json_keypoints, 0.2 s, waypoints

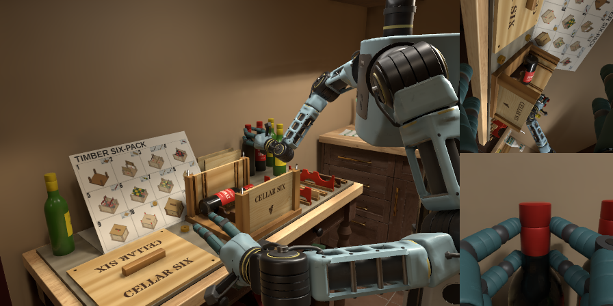R 515 -548 208, 75 -63 20, -64 -77 0, 21, tips 18 -19 130, 19 18 131, -19 18 131, -19 -19 131. L 391 332 171, 61 -73 -32, 49 3 87, 112, tips 19 66 131, 19 -66 131, -19 -66 131, -19 66 131. Base. Camera 222 889 533, 25 -93 -27, -97 -25 -3
{"right": {"points": [424.7, -472.1, 184.5, 528.2, -531.9, 208.0, 501.9, -563.4, 207.9], "thumb": [18.2, -19.4, 130.2], "index": [18.6, 17.8, 130.6], "middle": [-18.6, 17.6, 131.0], "ring": [-18.6, -19.1, 130.9]}, "left": {"points": [318.2, 418.9, 209.5, 423.3, 333.4, 228.9, 359.0, 329.7, 114.0], "thumb": [18.6, 66.1, 131.0], "index": [18.6, -66.1, 131.0], "middle": [-18.6, -66.1, 131.0], "ring": [-18.6, 66.1, 131.0]}, "base": [0.0, 0.0, 0.000]}

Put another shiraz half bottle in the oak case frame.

{"right": {"points": [424.6, -472.1, 195.6, 523.1, -537.8, 219.0, 506.8, -557.3, 219.0], "thumb": [18.2, 4.9, 118.6], "index": [18.6, -17.6, 109.0], "middle": [-18.6, -18.7, 108.3], "ring": [-18.6, 18.2, 108.3]}, "left": {"points": [318.0, 418.8, 209.5, 423.1, 333.3, 229.0, 358.8, 329.6, 114.1]}}
